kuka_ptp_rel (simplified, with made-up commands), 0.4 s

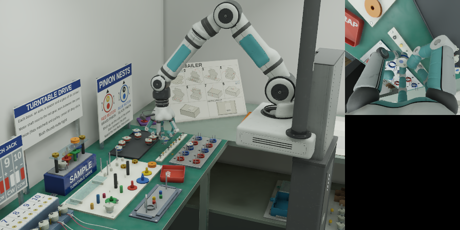R joints -10 33 110 5 42 92, 532 99 85, -9 4 -100, 7 -100 -5, 29, tips 0 -20 147, 26 -8 109, 14 19 145, -13 19 147, -26 -8 109. Torso joints 671. Camera -348 1736 885, 43 -83 -35, -89 -46 0

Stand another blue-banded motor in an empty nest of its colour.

PTP_REL {A1 1.73, A2 -5.29, A3 9.63, A4 -4.95, A5 -3.20, A6 -29.49}
GRIP(13.8)
